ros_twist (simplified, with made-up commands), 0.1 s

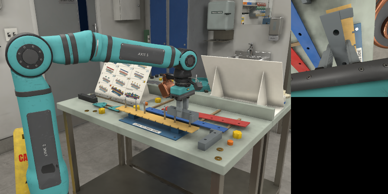R 490 -305 94, 0 0 -100, -97 26 0, 30. Base. Camera -461 -635 477, 85 44 -30, 46 -89 -3

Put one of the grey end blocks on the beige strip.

twist: {linear: {x: 0.003, y: -0.002, z: -0.061}, angular: {x: 0.00, y: 0.00, z: 0.00}}
gripper: {position: 0.000}
cmd_vel: {linear: {x: 0.000, y: 0.000}, angular: {z: 0.00}}
